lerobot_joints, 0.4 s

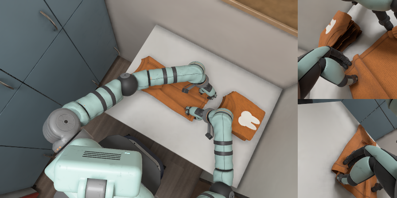R joints 44 30 -33 91 103 -96 -23, 466 -72 19, 0 0 -100, -10 99 0, 26, tips 13 20 104, 18 58 105, 3 59 106. L joints 69 11 -45 48 91 -70 -24, 586 -57 17, 2 1 -100, -22 97 0, 26, tips 13 -20 104, 18 -58 105, 4 -58 105. Torso joints 234. Base. Camera 189 -42 1146, 18 15 -97, 66 -75 0
{"right_j1.pos": 44.2, "right_j2.pos": 29.7, "right_j3.pos": -33.0, "right_j4.pos": 91.0, "right_j5.pos": 103.1, "right_j6.pos": -96.3, "right_j7.pos": -22.6, "right_grip.pos": 33, "right_thumb_x.pos": 12.7, "right_thumb_y.pos": 19.8, "right_thumb_z.pos": 104.0, "right_index_x.pos": 17.8, "right_index_y.pos": 58.4, "right_index_z.pos": 105.2, "right_middle_x.pos": 3.5, "right_middle_y.pos": 58.8, "right_middle_z.pos": 105.6, "left_j1.pos": 68.9, "left_j2.pos": 10.6, "left_j3.pos": -44.9, "left_j4.pos": 48.2, "left_j5.pos": 91.5, "left_j6.pos": -69.5, "left_j7.pos": -24.2, "left_grip.pos": 32, "left_thumb_x.pos": 12.8, "left_thumb_y.pos": -20.0, "left_thumb_z.pos": 104.1, "left_index_x.pos": 17.5, "left_index_y.pos": -58.2, "left_index_z.pos": 105.1, "left_middle_x.pos": 3.7, "left_middle_y.pos": -58.5, "left_middle_z.pos": 105.2, "t1.pos": 233.5, "forward.pos": 0.0, "left.pos": 0.0, "turn_left.pos": 0.0}

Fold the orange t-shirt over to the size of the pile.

{"right_j1.pos": 44.1, "right_j2.pos": 29.5, "right_j3.pos": -33.0, "right_j4.pos": 90.4, "right_j5.pos": 103.0, "right_j6.pos": -96.2, "right_j7.pos": -23.3, "right_grip.pos": 33, "right_thumb_x.pos": 12.8, "right_thumb_y.pos": 19.6, "right_thumb_z.pos": 104.0, "right_index_x.pos": 17.7, "right_index_y.pos": 58.6, "right_index_z.pos": 105.2, "right_middle_x.pos": 3.5, "right_middle_y.pos": 58.7, "right_middle_z.pos": 105.6, "left_j1.pos": 69.0, "left_j2.pos": 9.8, "left_j3.pos": -44.7, "left_j4.pos": 46.1, "left_j5.pos": 91.5, "left_j6.pos": -68.8, "left_j7.pos": -26.1, "left_grip.pos": 32, "left_thumb_x.pos": 12.7, "left_thumb_y.pos": -20.7, "left_thumb_z.pos": 104.3, "left_index_x.pos": 17.5, "left_index_y.pos": -57.9, "left_index_z.pos": 105.2, "left_middle_x.pos": 3.7, "left_middle_y.pos": -59.4, "left_middle_z.pos": 105.4, "t1.pos": 233.4, "forward.pos": 0.0, "left.pos": 0.1, "turn_left.pos": 0.0}
